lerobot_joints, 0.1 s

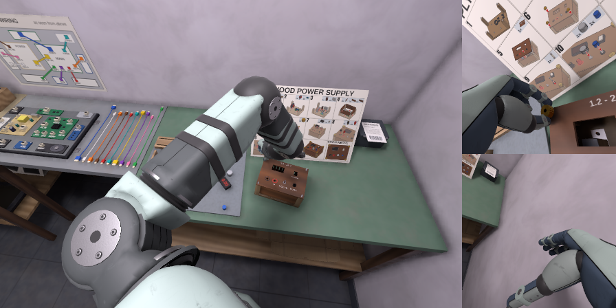R joints 166 -1 -85 100 -79 -37 -11, 332 -454 549, 0 0 -100, 100 0 0, 81, tips 13 -10 103, 18 89 104, 3 90 105, -11 90 102. L joints 104 6 13 80 42 6 40, 573 304 94, 1 3 -100, -60 -80 -3, 0, tips 5 -30 104, 22 -48 106, 6 -38 59, -9 -35 52. Torso joints 838. Base. Head 43 52. Camera 109 51 764, 45 42 -79, 69 -73 0
{"right_j1.pos": 165.6, "right_j2.pos": -1.3, "right_j3.pos": -85.3, "right_j4.pos": 100.1, "right_j5.pos": -78.6, "right_j6.pos": -37.2, "right_j7.pos": -10.9, "right_grip.pos": 100, "right_thumb_x.pos": 12.5, "right_thumb_y.pos": -10.3, "right_thumb_z.pos": 103.3, "right_index_x.pos": 17.8, "right_index_y.pos": 89.0, "right_index_z.pos": 104.3, "right_middle_x.pos": 3.3, "right_middle_y.pos": 89.6, "right_middle_z.pos": 105.3, "right_ring_x.pos": -10.5, "right_ring_y.pos": 89.9, "right_ring_z.pos": 102.2, "left_j1.pos": 103.8, "left_j2.pos": 5.6, "left_j3.pos": 13.3, "left_j4.pos": 80.4, "left_j5.pos": 42.3, "left_j6.pos": 5.8, "left_j7.pos": 40.4, "left_grip.pos": 1, "left_thumb_x.pos": 5.2, "left_thumb_y.pos": -29.6, "left_thumb_z.pos": 104.5, "left_index_x.pos": 22.4, "left_index_y.pos": -47.7, "left_index_z.pos": 106.2, "left_middle_x.pos": 5.5, "left_middle_y.pos": -37.6, "left_middle_z.pos": 58.6, "left_ring_x.pos": -8.6, "left_ring_y.pos": -34.8, "left_ring_z.pos": 52.0, "t1.pos": 837.9, "forward.pos": 0.0, "left.pos": 0.0, "turn_left.pos": 0.0, "pan.pos": 43.3, "tilt.pos": 51.9}

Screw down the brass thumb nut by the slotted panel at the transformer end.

{"right_j1.pos": 165.7, "right_j2.pos": -1.3, "right_j3.pos": -85.3, "right_j4.pos": 100.1, "right_j5.pos": -78.6, "right_j6.pos": -37.2, "right_j7.pos": -10.9, "right_grip.pos": 100, "right_thumb_x.pos": 12.5, "right_thumb_y.pos": -10.3, "right_thumb_z.pos": 103.3, "right_index_x.pos": 17.8, "right_index_y.pos": 89.0, "right_index_z.pos": 104.3, "right_middle_x.pos": 3.3, "right_middle_y.pos": 89.6, "right_middle_z.pos": 105.3, "right_ring_x.pos": -10.6, "right_ring_y.pos": 89.9, "right_ring_z.pos": 102.2, "left_j1.pos": 103.8, "left_j2.pos": 5.6, "left_j3.pos": 13.2, "left_j4.pos": 80.4, "left_j5.pos": 42.3, "left_j6.pos": 5.8, "left_j7.pos": 40.4, "left_grip.pos": 4, "left_thumb_x.pos": 0.6, "left_thumb_y.pos": -27.0, "left_thumb_z.pos": 104.5, "left_index_x.pos": 25.9, "left_index_y.pos": -49.3, "left_index_z.pos": 105.7, "left_middle_x.pos": 5.5, "left_middle_y.pos": -37.6, "left_middle_z.pos": 58.3, "left_ring_x.pos": -8.6, "left_ring_y.pos": -34.9, "left_ring_z.pos": 51.3, "t1.pos": 837.8, "forward.pos": 0.0, "left.pos": 0.0, "turn_left.pos": 0.0, "pan.pos": 43.3, "tilt.pos": 51.9}
